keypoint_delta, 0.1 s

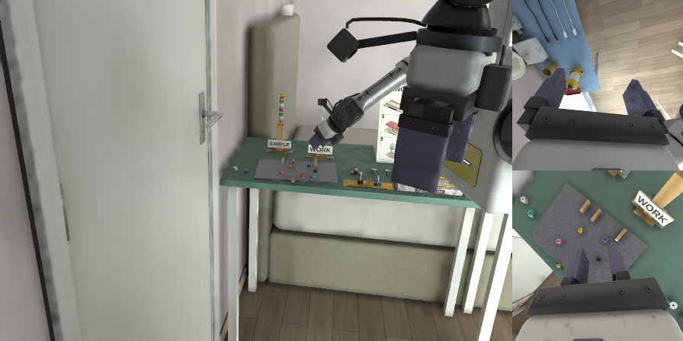R 222 484 1523, -45 74 51, 74 -1 67, 34. L 170 147 416, -6 100 -1, 57 4 82, 94. Camera 598, 1 36 93, 100 -2 0

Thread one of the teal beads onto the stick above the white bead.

R491521473492504475481504485 L500499500
